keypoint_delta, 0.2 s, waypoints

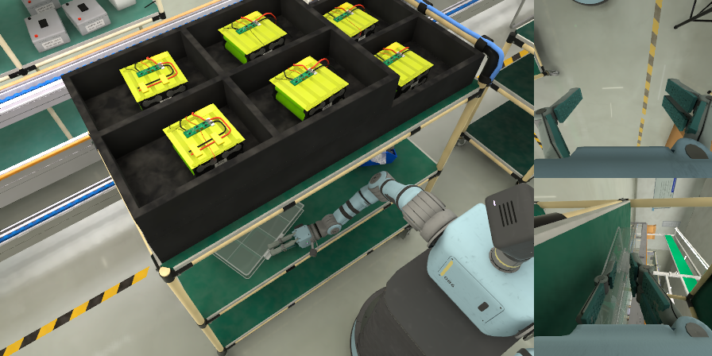R -49 1379 620, -92 21 -33, -20 -98 -9, 21. L 171 1298 -94, 0 100 0, 54 0 -84, 120. Camera 2032, -5 82 57, 100 6 0

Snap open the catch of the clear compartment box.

R496487503510508491506529498 L500500500
